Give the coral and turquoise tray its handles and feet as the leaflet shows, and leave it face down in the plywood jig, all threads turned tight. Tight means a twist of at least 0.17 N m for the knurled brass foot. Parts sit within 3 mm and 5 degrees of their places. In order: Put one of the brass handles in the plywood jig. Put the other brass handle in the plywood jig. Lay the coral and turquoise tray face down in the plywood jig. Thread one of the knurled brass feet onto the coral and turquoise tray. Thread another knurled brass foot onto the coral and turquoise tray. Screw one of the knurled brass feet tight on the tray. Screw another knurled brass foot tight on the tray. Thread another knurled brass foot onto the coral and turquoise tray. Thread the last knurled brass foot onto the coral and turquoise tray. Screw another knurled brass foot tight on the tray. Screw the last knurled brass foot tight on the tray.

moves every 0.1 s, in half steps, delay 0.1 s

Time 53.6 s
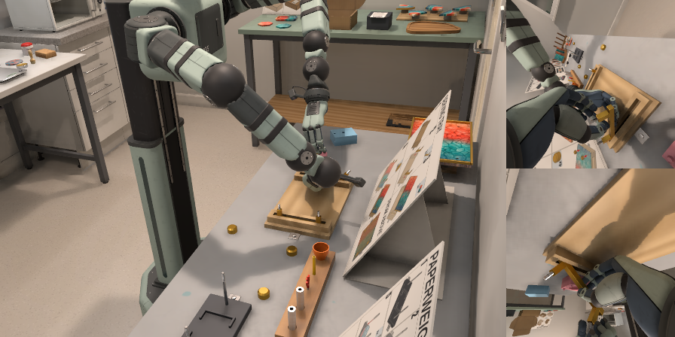C529 R538659529534502594450585516005t512529604i518547605m503546606r489545602e479584490 L534646532525596490538500592026t512480604i518441606m503441605r489441602e537555614

Le505512504
Rt499513495m501493496r501499500
hold
Lt500499500i500503500m500502500r500502500
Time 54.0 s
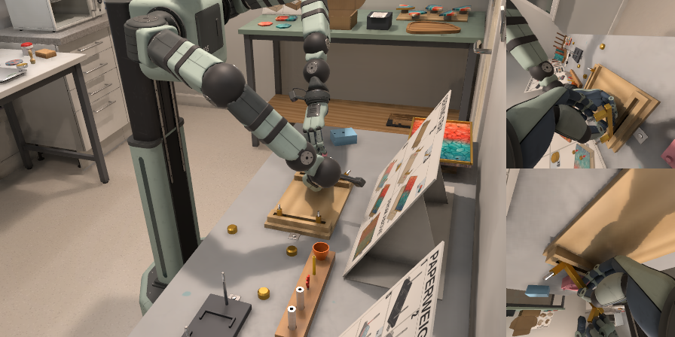C529 R538659529534502594450585516005t512528604i518546605m503545605r490545602e479584490 L534646532525596490538500592026t512480604i518441606m503441605r489441602e538556614

Lt500495500i500506500m500505500r500505500
Lm500505500
Li500506500m500505500r500505500
Lt500496500i500506500m500505500r500505500
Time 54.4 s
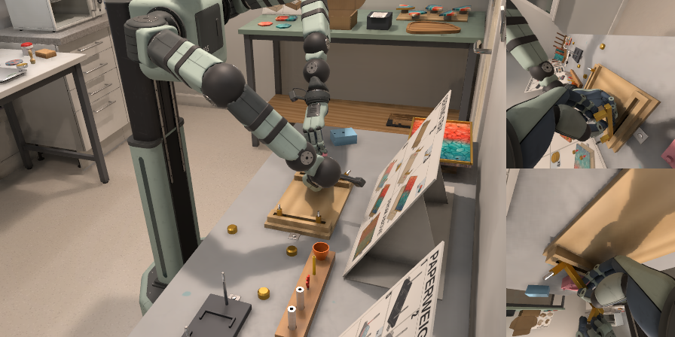C529 R538659528534502594450585516005t512528604i518546605m503545605r490545602e479584490 L534646532525596490538500592016t512476604i518447606m503446605r489446602e538556614

Li500506500m500505500r500505500
Lt500496500i500506500m500505500r500505500
Lt500496500i500501499m500505500r500505500
Lt500496500m500505500r500505500
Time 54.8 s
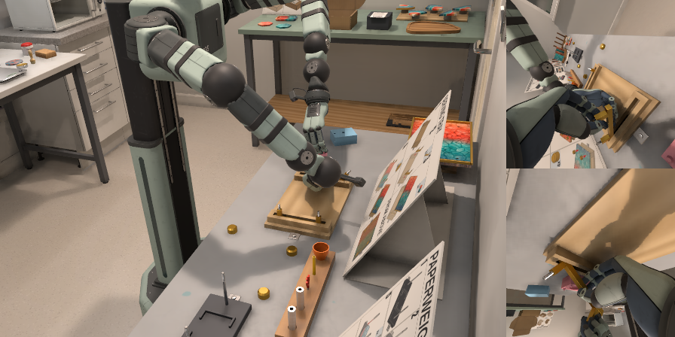C529 R538659529534502594450585516005t513528604i518546605m503545605r490545602e479584490 L534646532525596490538500592007t513472604i518452606m503452606r489452602e538556614

Lt500501500m500506500r500505500
Lt500497499i499505499m500501499r500505500
Lt501491497i499509498m500501498
Lt501489497m500501498
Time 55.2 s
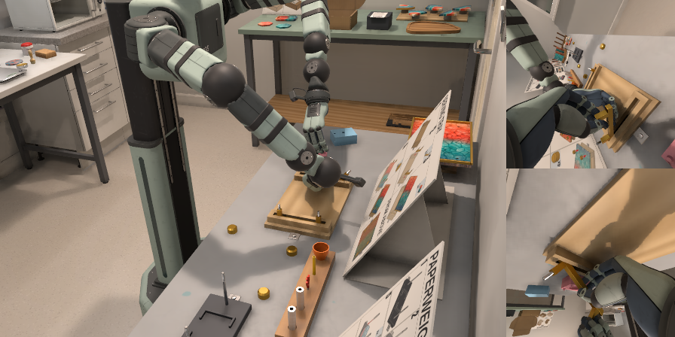C529 R538659529534502594450585516005t513528604i518546605m503545605r490545602e479584490 L534646532525596490538500592005t513471604i517452606m503455605r489458602e538556614

Rt500514496 Lt501490497
Lt501490497i500509497m500502499r500501500
hold
hold
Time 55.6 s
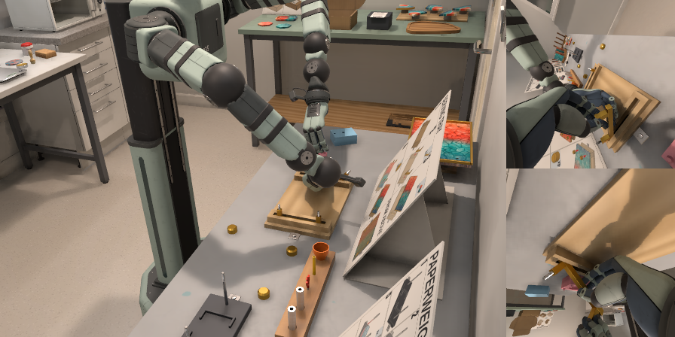C529 R538659529534502594450585516005t513528604i518547605m503545605r490545602e479584490 L534646532525596490538500592003t513470604i518452606m503456604r489459602e538556614

Rt500507498i499495498m500497498
Rt500500499i500499500m500499500
Rt500499500i500501500m500501500r500501500
Lm500500501
Rt500499500i500501499m500501499r500502500
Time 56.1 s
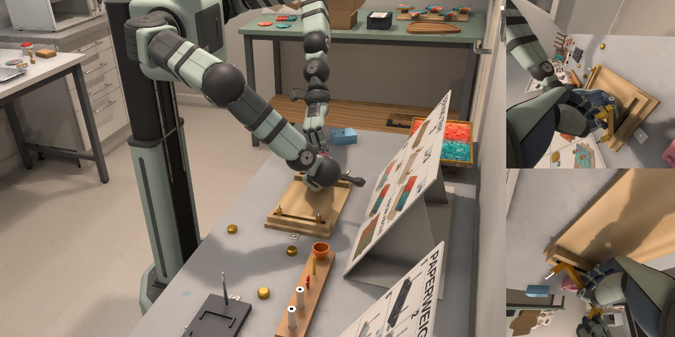C529 R538659529534502594450585516009t513527604i518549606m503547606r490545602e479584490 L534646532525596490538500592003t513470604i518452606m503456604r489459602e538556614

Rt500499500r500502500
Rt500495500i500504500m500505500r500506500 Lt500493498i499508497
Rt500493500i500509500m500510499r500507500 Lt500494498m500501499
Ri499509500m500510500r500508500
Rt500498500i499505500m500506500r500508500
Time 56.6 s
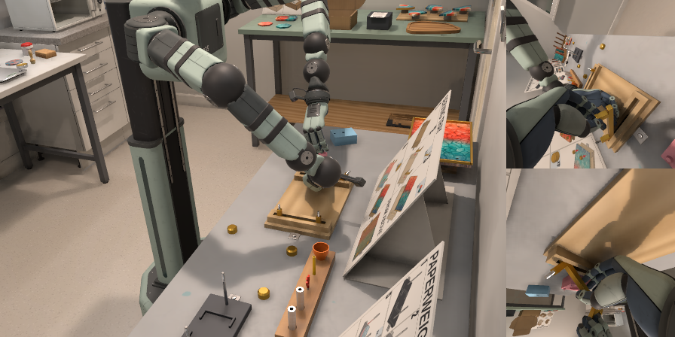C529 R538659528534502594450585516019t513522604i518554605m503554605r490552602e479584490 L534646532525596490538500592003t513470604i518452606m503456605r489459602e538556614

Ri499504500 Lt501493498
Ri500504501 Lt501491497i499508497
R494500498i500505501 Lt501489497i499509497
R490500488
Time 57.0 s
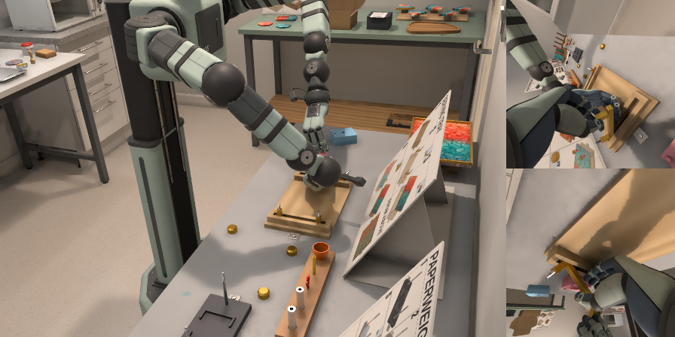C529 R538659528534502594450585516023t513521604i517555605m503558605r490558602e479584490 L534646532525596490538500592004t513471604i518452606m503456605r489459602e538556614

R486494475
R481480471 Li499510496
R476456472i500499500 L492504503497500497500
R470430478i500498500 L483516506495498490500
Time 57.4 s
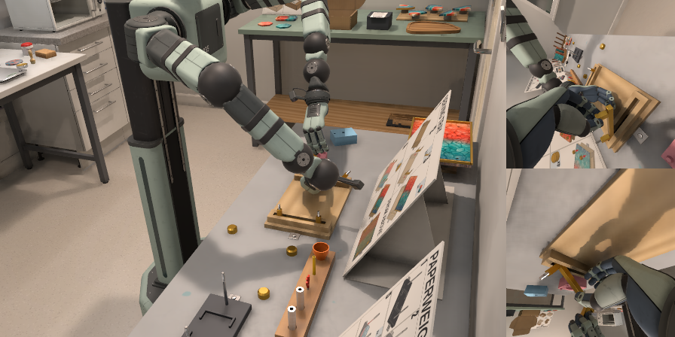C529 R535656522534503594450585516025t513521604i517560606m503558605r490558602e476580486 L534646532525596490538500592003t513470604i518452606m503456605r489459602e538556614

R467414485 L477526510494498483500
R466408487 L476532512491500479500t501490496i499510496m501502499
R474430490 L476536512490500477500t501491497m500501500
R489468496 L479538511490500477500t501493498i500509497
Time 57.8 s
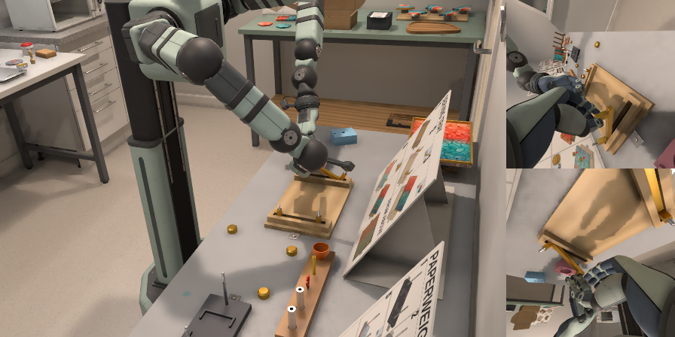C529 R528640519534503594450585516024t513521604i517558606m503558605r490558602e469566481 L530651533535593486538500593003t513470604i518452606m503456604r489459602e538558613

L484536509491500479500t501491497i500510497
R501498503 L489532507492500482500t501489496i500511496
L492526505495500485500m500500499
L494520504496500488500t500489496m501501499
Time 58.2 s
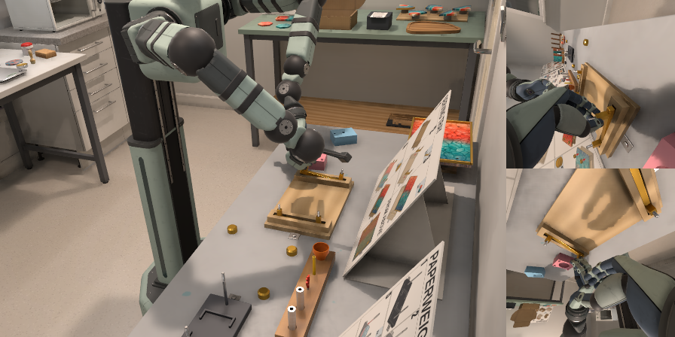C529 R527636518534503594450585516024t513521604i517558606m503558605r490558602e467563481 L526660535550584479537500593002t514469604i519452606m503457604r489459602e536566608

L496516505497500492500t500488496i498513495
L499510504498500495500t500487495
L499506504i498514494
Lt501487495
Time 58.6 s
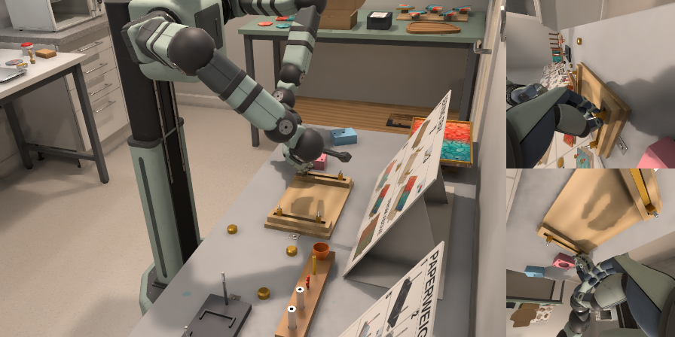C529 R527636518534503594450585516024t513521604i517558606m503558605r490558602e467563481 L526662535555580478537500593001t513469604i518452606m504458604r489459602e536568607

hold
hold
R494480504509508521500t500496500i500503500m500503500r500503500 Lt501494498i499507498
R489462507518516543500t500495500i500505500m500505500r500505500 Lt500499500i500500501
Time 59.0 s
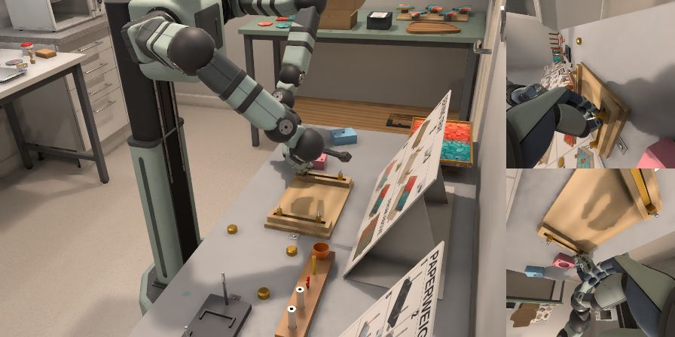C529 R527635518536502593445581519025t513521604i517558606m503559605r490559602e466563480 L526662535555580478537500593002t513469604i518452606m504458603r489459602e536568607

R486456508520520550500m500504500 Lt500501500i500499500m500499500r500499500
R486456508520520548500 L499500502
R485454507522518549500 L492488503t500501500i500499499m500498500r500498500
R484454509522518549500 L486472508m500497501r500498500e505484510
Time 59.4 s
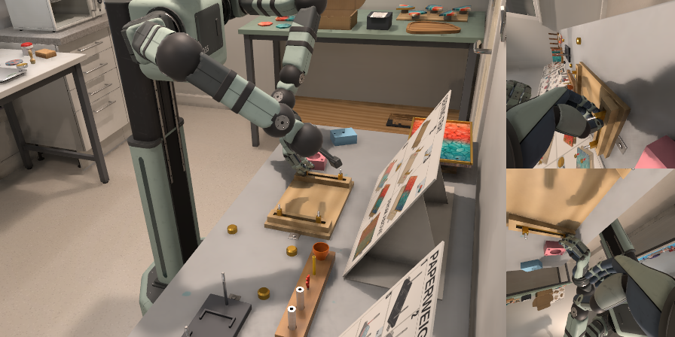C529 R524625519548504588424551540034t513516604i517563606m503562605r490563602e459565477 L526662535555580478537500593005t513471604i519450606m504457603r489458602e536568607

R486454510520518548500 L481446510498500499500t500505500i500495500m500494501r500494500
R486454510520518548500 L483426511t500509500i500491499m500491500r500488500
R486452510522520549500 L489412511498494506500t500512500i499490499m500487500r500486500
R486456508519518546500 L498410512495486513500i499492499m500487501r501490500
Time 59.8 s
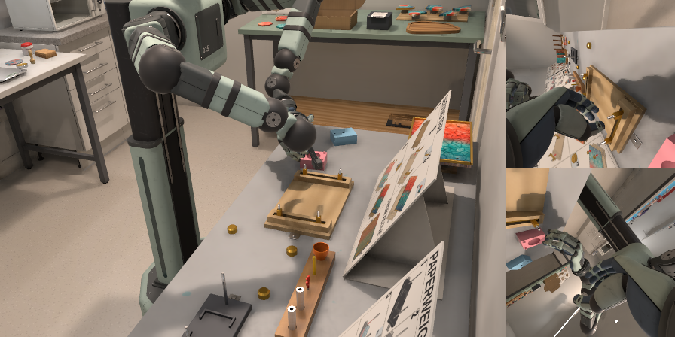C529 R522616520558511581419513557034t513516604i517563606m503562605r490563602e450570473 L522647537555581478536502593021t513478604i518443605m504448604r489448602e536556611

R492474505513510528500 L513444516488474525500t500505500r500491500
R499490504505504510500 L530484518483464539500t500501500r500494500e529522558
L540504519481458544500
L542506520482458542500m499499500
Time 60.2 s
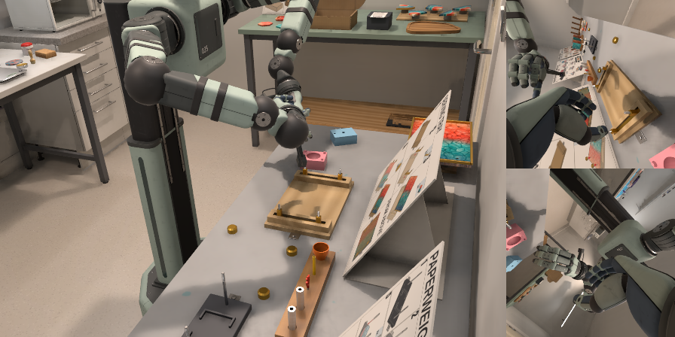C529 R521612520560514578421499561034t513516604i517563606m503562605r490563602e446573472 L527641540538590479509519598032t513483604i518438605m504439605r489439602e541557623

L537506520480458542500
L533506521480458542500
L535506522480458542500
L537506520479458543500
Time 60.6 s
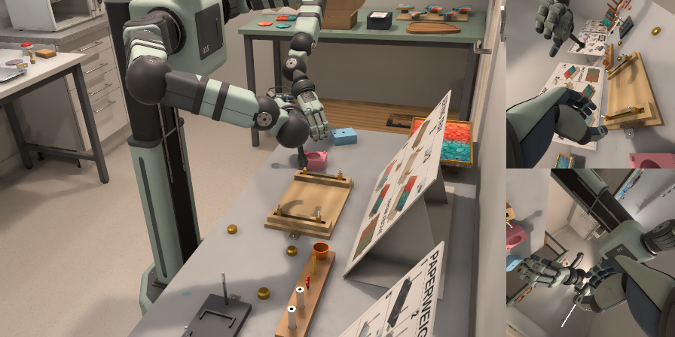C529 R521612520560514579421500561034t513516604i517563606m503562605r490563602e446573472 L535642544515595474471530591032t513483604i518438605m503438605r489438602e545564634

L539506521479458543500
L538508523480458542500e504542551
L536506524478458541500
L534506523478458541500
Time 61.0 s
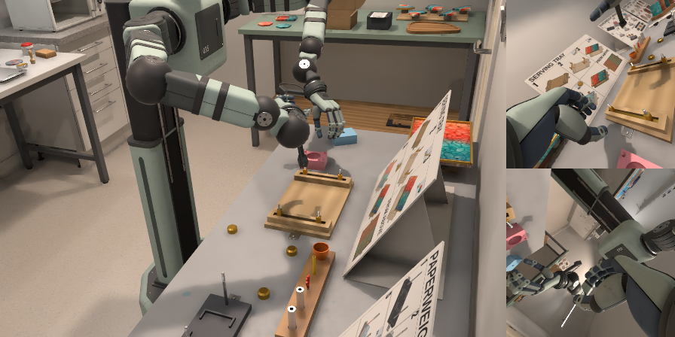C529 R521612520560514579421500561034t513516604i517563606m503562605r490563602e446573472 L542644548495591459434527570032t513483604i518438605m503438605r489438602e546572646

L535504522478458541500
L535504522478458541500
L534504523476458540500
L534502523476456540500
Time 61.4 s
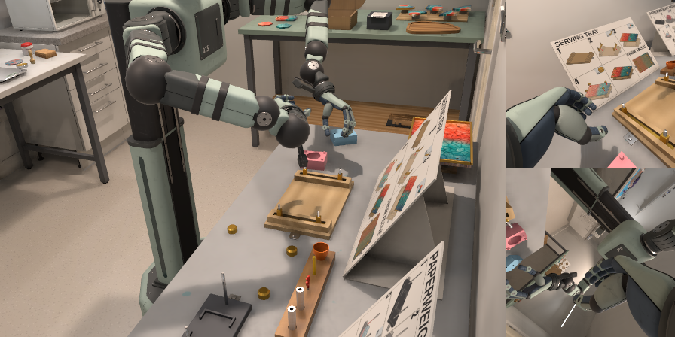C529 R521612520560514579421500561034t513516604i517563606m503562605r490563602e446573472 L550644552484579441410512541032t513483604i518438605m503438605r489438602e545578654

L532500523477456538500
L530498522477456538500
L532496523477456538500
L530494522475456538500e492522522
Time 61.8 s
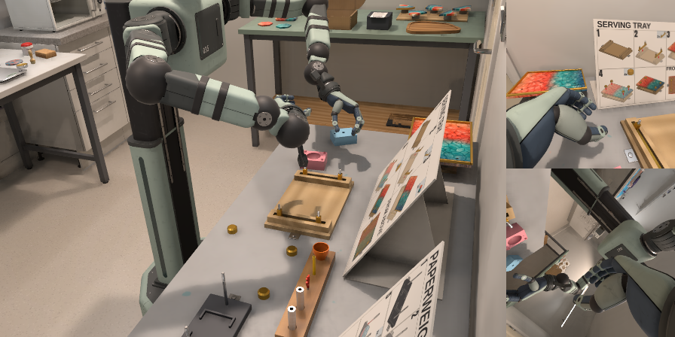C529 R521612520560514579421500561034t513516604i517563606m503562605r490563602e446573472 L557644556486562422401488509032t513483604i518438605m503438605r489438602e543582660

L531494520475456538500e492524522
L530496522473456537500e492520516
L528498521474456535500e494516511
L529498520474454535500e495516509
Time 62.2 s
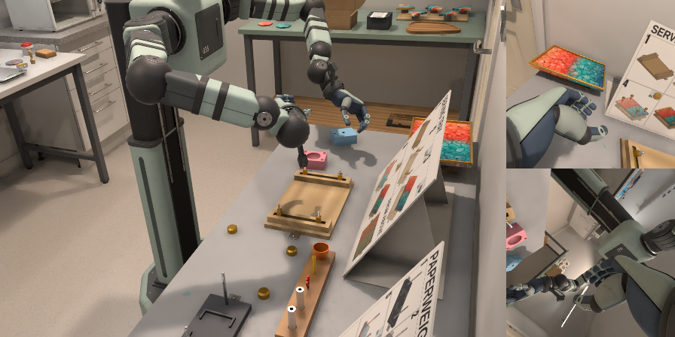C529 R521612520560514579421500561034t513516604i517563606m503562605r490563602e446573472 L565643560499542409410460482032t513483604i518438605m503438605r489438602e541586664

L529498520474454535500
L529498520474454535500
L529500520473452532500
L528498517473452532500
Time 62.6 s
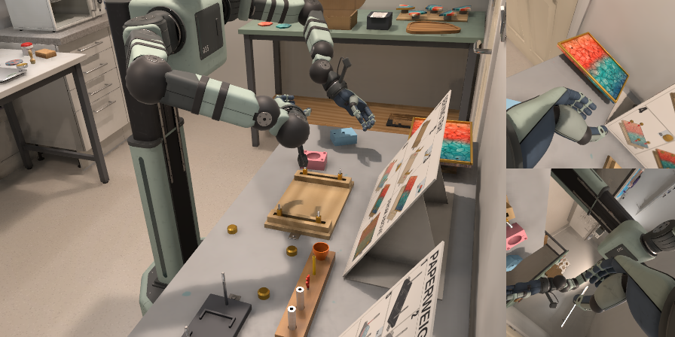C529 R521612520560514579421500561034t513516604i517563606m503562605r490563602e446573472 L572642564524526406434434465032t513483604i518438605m503438605r489438602e540590665

L526498516472452530500
L528498517472452528500
L528500517472450528500
L528502517472450530500e496528481
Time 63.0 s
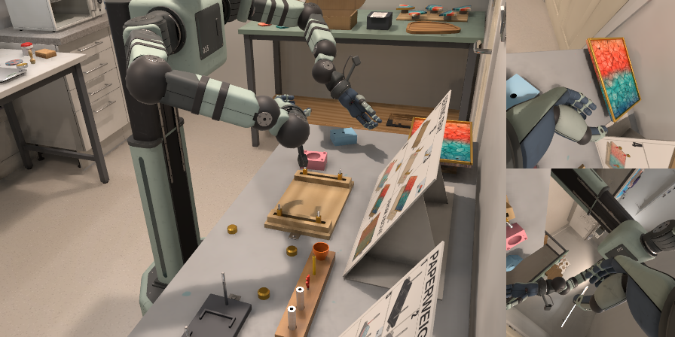C529 R521612520560514579421500561034t513516604i517563606m503562605r490563602e446573472 L580641568552514416464414463032t513483604i518438605m503438605r489438602e540593663

L529512515472450528500e494534481
L529526515471448525500
L529538515472448524500
L529546515473448522500
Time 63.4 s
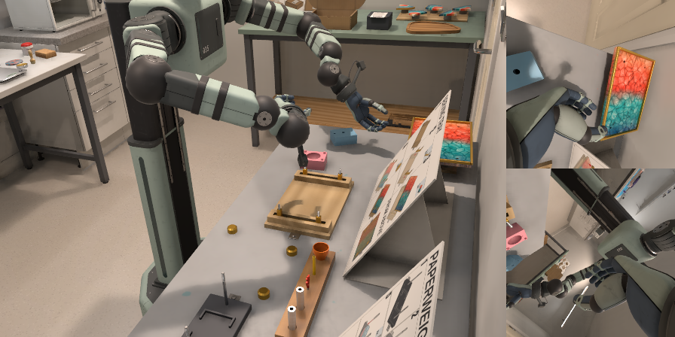C529 R521612520560514579421500561034t513516604i517563606m503562605r490563602e446573472 L587647572578511439495403476032t513483604i518438605m503438605r489438602e538601659

L531548514473446522500
L529544513473450520500
L515528510483470511500
hold
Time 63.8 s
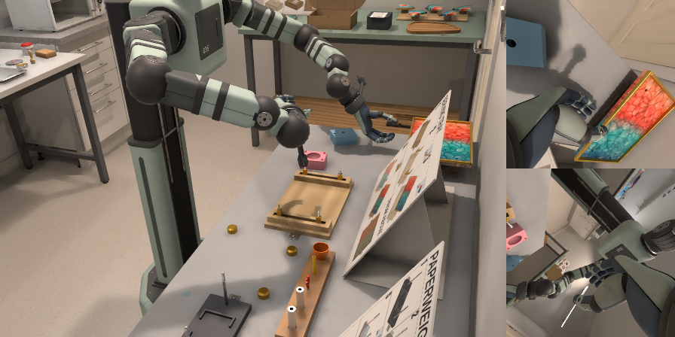C529 R521612520560514579421500561034t513516604i517563606m503562605r490563602e446573472 L593656575593514465513401495032t513483604i518438605m503438605r489438602e536608653

hold
L499496502500500500500
L499498502
L504500500
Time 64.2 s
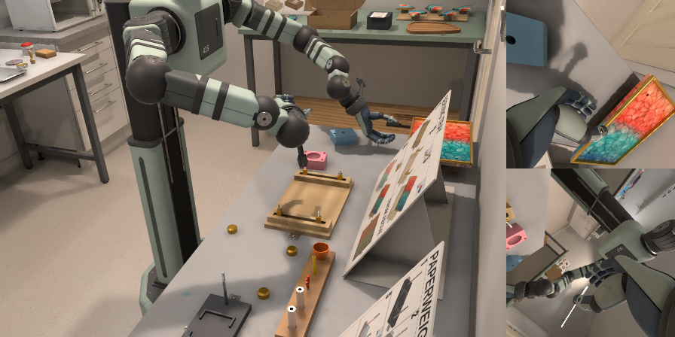C529 R521612520560514579421500561034t513516604i517563606m503562605r490563602e446573472 L593656575593514466513401495032t513483604i518438605m503438605r489438602e536608653

L529510492498500493500
L554520482496500488500
L559516480497500490500
L554506482498500493500
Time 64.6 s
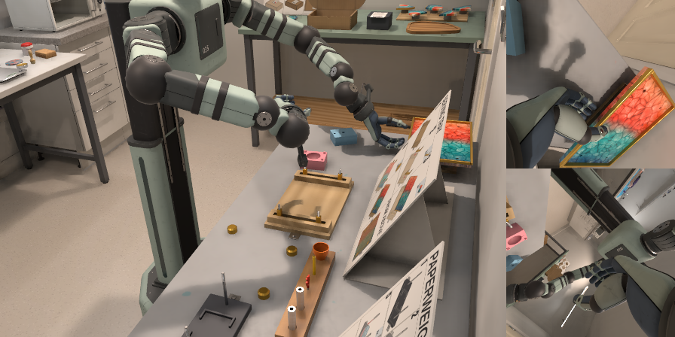C529 R521612520560514579421500561034t513516604i517563606m503562605r490563602e446573472 L603659571594508466508400497032t513483604i518438605m503438605r489438602e537607647

L546502485
L541500488498502495500
L535504487497502492500
L531504490497500492500
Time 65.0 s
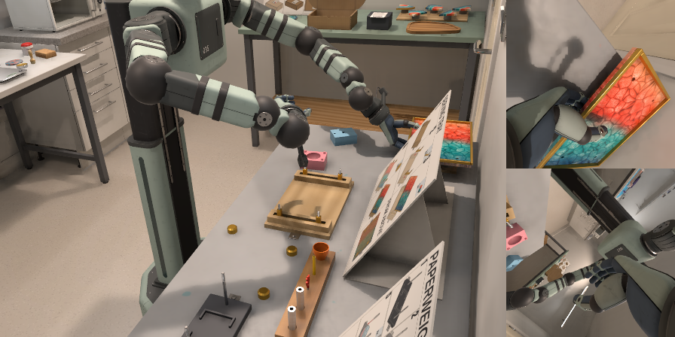C529 R521612520560514579421500561034t513516604i517563606m503562605r490563602e446573472 L613660568594504465503400498032t513483604i518438605m503438605r489438602e537606639

L519500496
hold
hold
Lm501498501
Lt500499500m501500500r500502500
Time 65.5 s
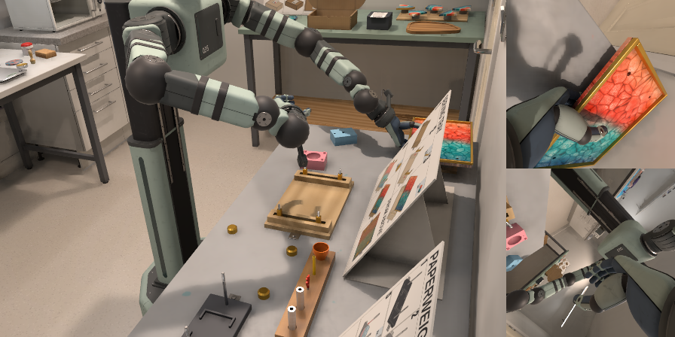C529 R521612520560514579421500561034t513516604i517563606m503562605r490563602e446573472 L615660567594502465502400499031t513483604i518438605m503440605r489438602e537606637

Lt500496500i500504500m500504500r500505500
Lr500505500
L499500502t500496500m500504500r500505500
Lt500497500i500504500m500504500r500505500
Lt500497500i500504500m500504500r500505500
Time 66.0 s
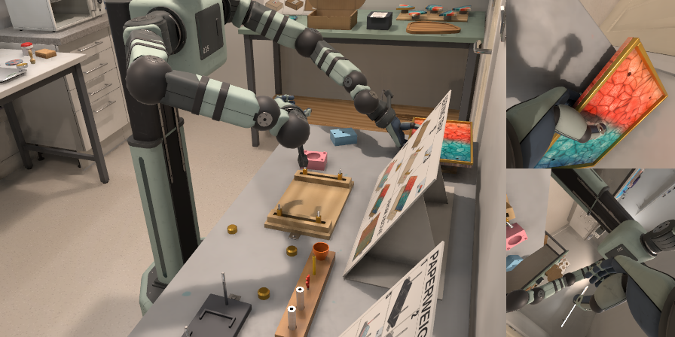C529 R521612520560514579421500561034t513516604i517563606m503562605r490563602e446573472 L616660567594502466502400499022t513478604i518442605m503444605r489445602e537606637

Lt500497500m500504500r500505500
Lt500496500i500504500m500504500r500506500
Li500504500m500504500r500506500
Lt500496500m500504500r500501500
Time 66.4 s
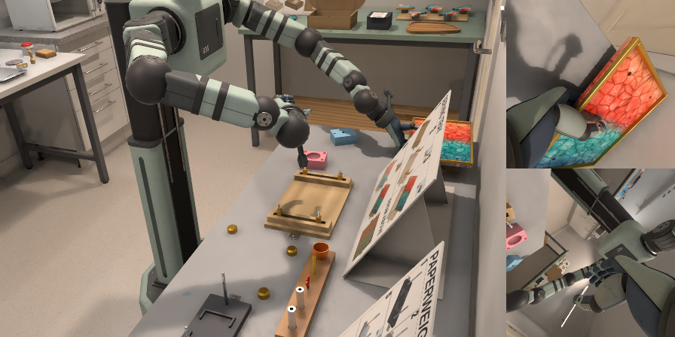C529 R521612520560514579421500561034t513516604i517563606m503562605r490563602e446573472 L615660567594502465502400499014t513475604i518447605m503449605r489450603e537606637

Lt500496500i500504500m500504500
Li500504500m500499500
Lt500496500i500504500m500499500
Lt500496500i500499500
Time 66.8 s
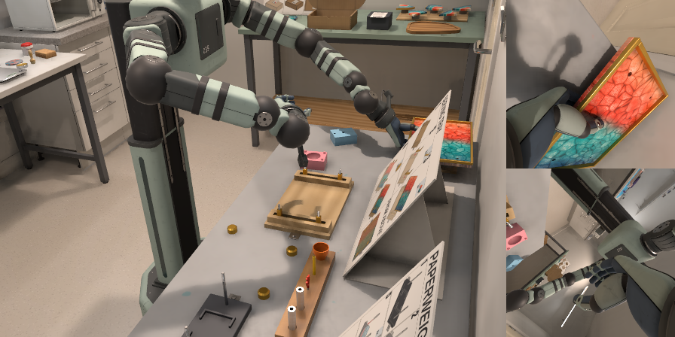C529 R521612520560514579421500561034t513516604i517563606m503562605r490563602e446573472 L615660567594502465502400499008t513471604i518450606m503449605r489450603e537606637

Li500499500
Lt500496500
Lt500496500
Lt500495498i500504499m500502499r500502499
Lt501484493i499511496m500506498r501504498
Lt503473485i499518492m501510495r501506498
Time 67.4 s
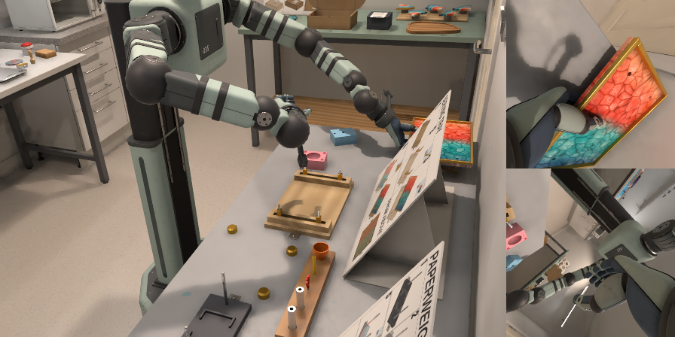C529 R521612520560514579421500561034t513516604i517563606m503562605r490563602e446573472 L616660567594502466502400499003t513466604i517450605m503450605r489450602e537606637

Lt504471483i499519491m501510495r501506498
hold
Li499518492m500510496
Lt504472484
hold
L497494503
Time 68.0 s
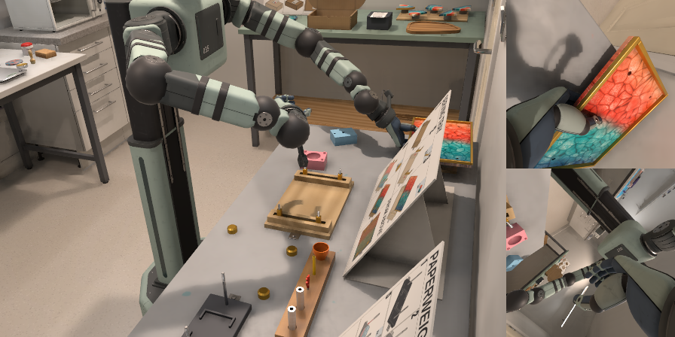C529 R521612520560514579421500561034t513516604i517563606m503562605r490563602e446573472 L615660567594502465502400499002t514466604i521451605m503451605r490451602e537606637

R500498506 L493474506
R499498508 L488450508
R498498510 L471428515
R498498510 L454416521
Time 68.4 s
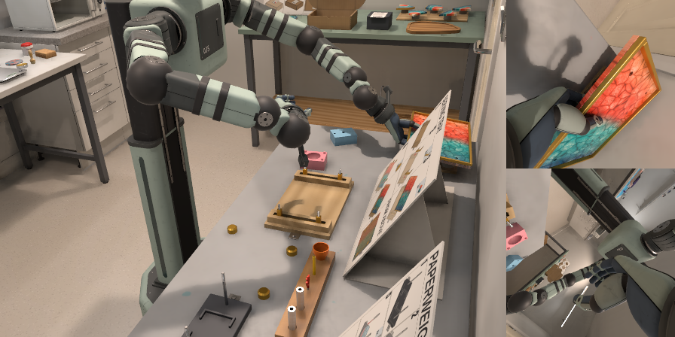C529 R521612521560514579421500561034t513516604i517563606m503562605r490563602e446573472 L613654568594502466502400498002t514466604i521451605m503451605r490451602e539603643

R498498510 L441410525500502500500
R501498509 L434412527500506500500
R502500507 L425428527500518496500
R500500506 L417446526502532494500e490492573
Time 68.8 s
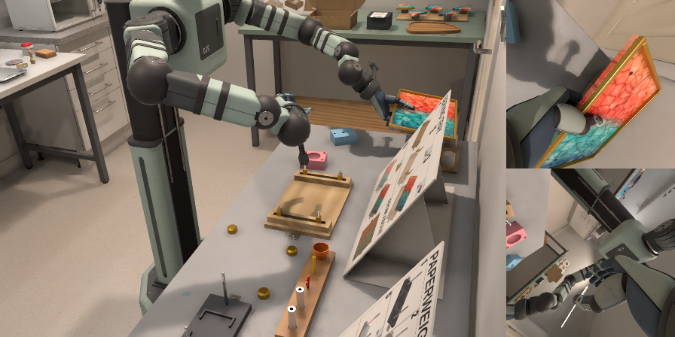C529 R522612522560514579421500561034t513516604i517563606m503562605r490563602e447573472 L602638572593503463502400498002t514466604i521451605m503451605r490451602e539601653

R499498508 L414462525503544493500
R499498508 L417472522502552488500
R501498509 L423480518501554481500
R502498507 L428482516498552476500
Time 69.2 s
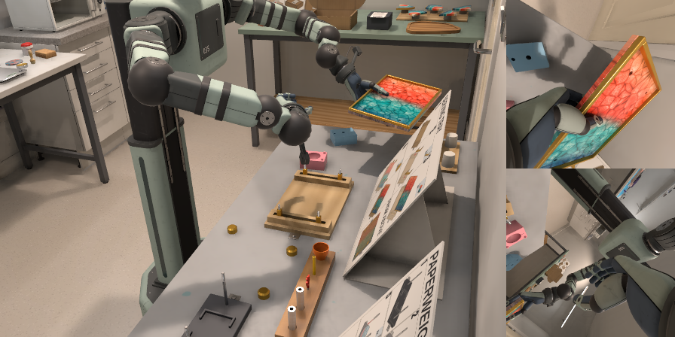C529 R522613524560514579421500561034t513516604i517563606m503562605r490563602e447574473 L582629577574499433494400495002t514466604i521451605m503451605r490451602e534596676

R502498507 L437482513497550473500i495519491
R500498506 L445480509496548471500
R500500506 L451482505494544466500
R500500506 L458482503493542463500
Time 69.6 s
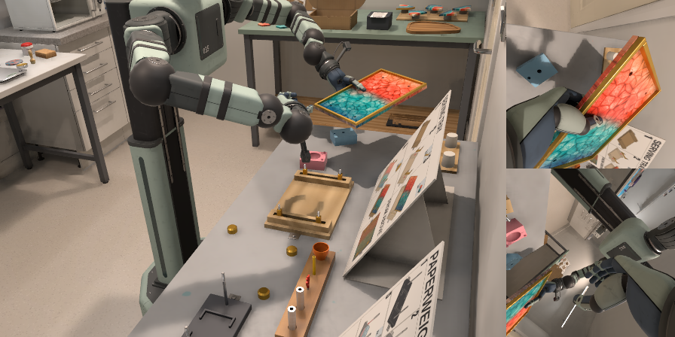C529 R523612525560514579421500561034t513516604i517563606m503562605r490563602e448574473 L568626578544486411473404502002t514466604i520451605m503451605r490451602e526594689

R500498506 L465484502493540461500
R500498506 L470484499492536459500e481510516
R500500506 L475486497491534456500
R499498508 L483484494489532455500
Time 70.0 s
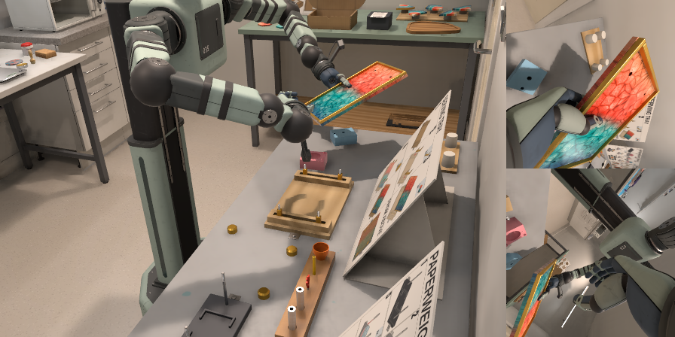C529 R523612526560514579421500561034t513516604i517563606m503562605r490563602e448575473 L559623578510474404449416517002t514466604i520451605m503451605r490451602e522595693

R499498508 L486482491489532455500
R500498506 L487480489490530453500
R500498506 L492474486488526453500
R500498506 L497470486488524453500
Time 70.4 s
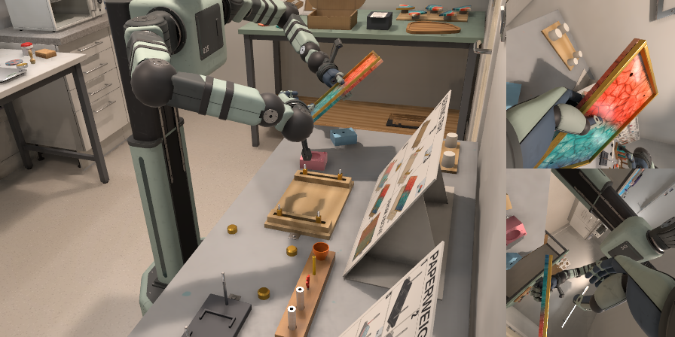C529 R524612527560514579421500561034t513516604i517563606m503562605r490563602e449575473 L556619576478470407430439536002t514466604i520451605m503452605r490452602e523596691

R500498506 L499470487486524452500
R500500506 L499472485486522452500
R500500506 L500484483486520452500e516520468
R500498506 L502492484484518451500t504470483m501508496r500502499e517524461
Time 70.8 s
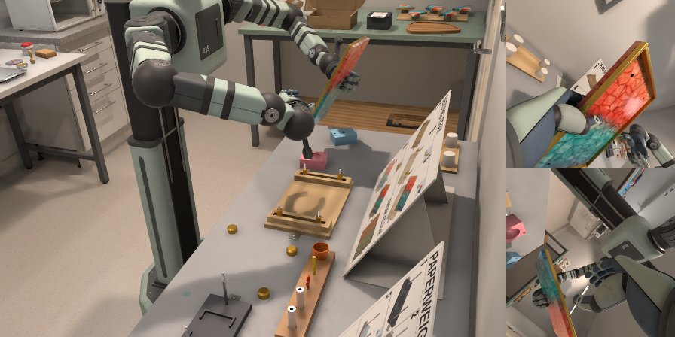C529 R524613529560514579421500561034t513516604i517563606m503562605r490563602e449575473 L555613572452475416421471554002t514466604i519452605m503452604r490453601e527598685

R500498506 L502500484483518453500
R500498506 L504500484483516455500
L499502491489510472500
R499498504
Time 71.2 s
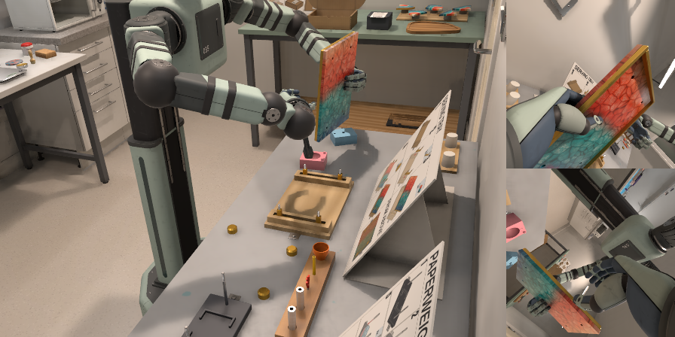C529 R525612530560514579421500561034t513516604i517563606m503562605r490563602e449575473 L556614569435486425424505565002t514466604i519452605m504452604r490453601e530601678

R497498503
hold
L497498501t503470482m500507497r500501500
hold
